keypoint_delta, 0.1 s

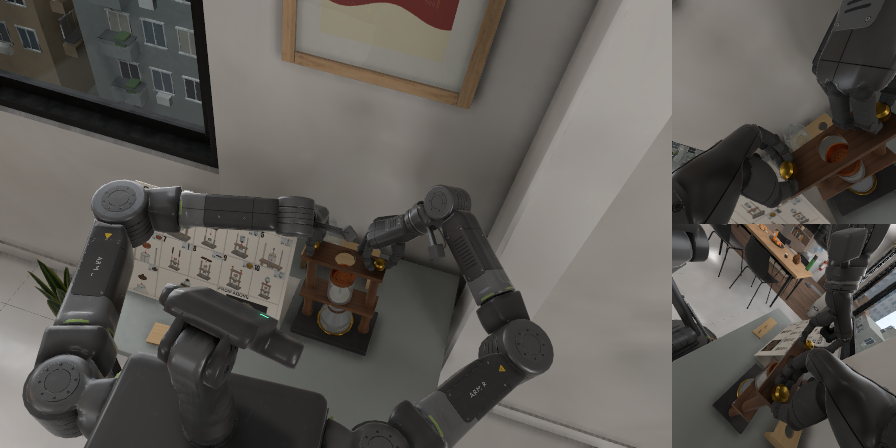R 183 991 728, 1 100 0, -100 1 9, 20, tips 14 29 125, 24 63 126, 7 64 125, -10 41 65, -21 39 59. L 39 990 774, -1 100 -1, -29 -1 -96, 22, tips 15 -26 125, 24 -64 125, 6 -63 126, -10 -40 66, -21 -39 59. Base. Camera 2037, 7 76 64, 100 -9 0

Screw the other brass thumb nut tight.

R501499500478501490518500511t502516496i499492498m499495498r500500497l501500498 L501499499493501523506501477t501486496i499505499m500507498r500500497l501500498 B500500500
